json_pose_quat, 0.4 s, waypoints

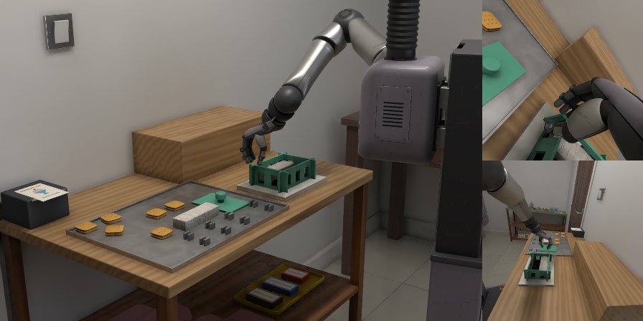R 441 -144 899, 0 0 -100, 97 -26 0, 21, tips 13 22 104, 18 56 105, 4 56 105, -10 57 102. Base. Camera -175 1410 1421, 37 -88 -30, -92 -38 -1
{"arm": {"position": [0.441, -0.144, 0.899], "rotation": [0.000, -0.793, -0.610, -0.002], "gripper": 0.021, "thumb": [0.013, 0.022, 0.104], "index": [0.018, 0.056, 0.105], "middle": [0.004, 0.056, 0.105], "ring": [-0.010, 0.057, 0.102]}, "base": [0.000, 0.000, 0.000]}

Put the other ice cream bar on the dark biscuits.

{"arm": {"position": [0.441, -0.142, 0.899], "rotation": [0.000, -0.792, -0.610, -0.001]}, "base": [0.017, 0.072, 0.005]}
